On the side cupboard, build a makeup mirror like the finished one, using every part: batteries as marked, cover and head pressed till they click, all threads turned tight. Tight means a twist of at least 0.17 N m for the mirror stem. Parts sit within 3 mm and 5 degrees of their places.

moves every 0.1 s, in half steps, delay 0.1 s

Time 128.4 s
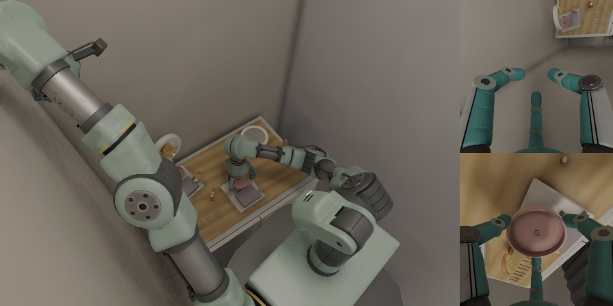C559 R502797395500600500556500417082t500451647i543525646m458525646e569755387 L417625359487589543583534456039t500528647i524486646m476486647e465620298

R499504499
R499512499499500501500
R500518497
R500520497
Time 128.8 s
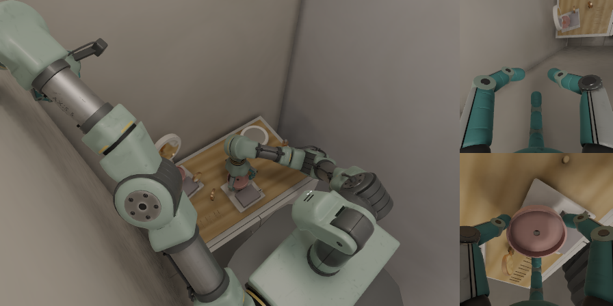C559 R501798395500600500556500417082t500451647i543525646m458525646e569756386 L417626359487589543583534456039t500528647i524486646m476486647e465620298

R503522497
R501524496
R500518497
hold
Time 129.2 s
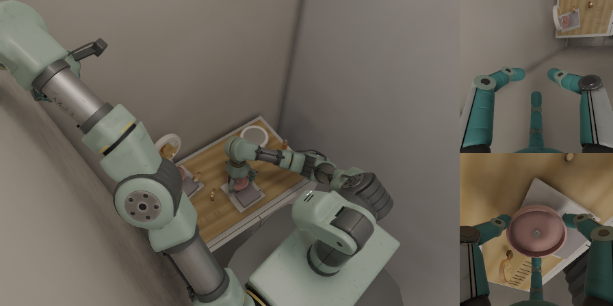C559 R501802395500600499556499417082t500451647i543525646m458525646e569758383 L417626359487589543583534456039t500528647i524486646m476486647e465620298

hold
Ri484493498
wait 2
Rt500505499i492496499m508496499
Rt500499500i500499500m501500500
Rt500498500i501501500m499501500
Rt500497500i502501500m498501500
Rt500497500i503502500m497502500
